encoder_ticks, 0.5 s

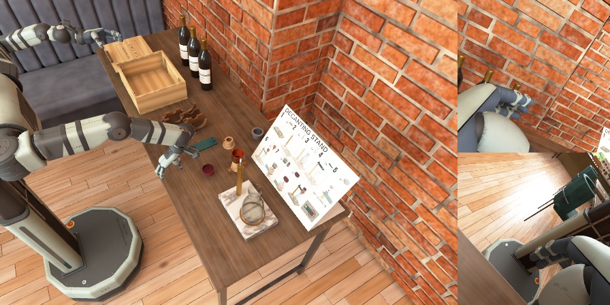R joints 94 1 -10 45 -50 -83 -139, 500 -222 92, 2 -1 -100, -100 -3 -2, 72, tips 12 -3 105, 20 81 105, 5 81 105, -8 33 55. L joints 141 103 52 130 23 5 -7, 485 271 421, 44 -88 -18, -90 -44 -2, 81, tips 13 10 103, 18 -89 104, 3 -89 105, -11 -90 102. Torso joints 823. Base. Camera 356 -956 1112, 31 54 -78, 88 -48 1
3122,2062,1931,2558,1477,1104,471,72,12,-3,105,20,81,105,5,81,105,-8,33,55,3653,3217,2634,3529,2309,2104,1973,81,13,10,103,18,-89,104,3,-89,105,-11,-90,102,823,0,0,2048

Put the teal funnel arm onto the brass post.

3115,2065,1941,2545,1487,1093,467,72,13,-3,105,20,81,105,5,81,105,-8,33,56,3651,3210,2628,3521,2301,2102,1972,81,13,10,103,18,-89,104,3,-89,105,-11,-90,102,823,51,23,2048
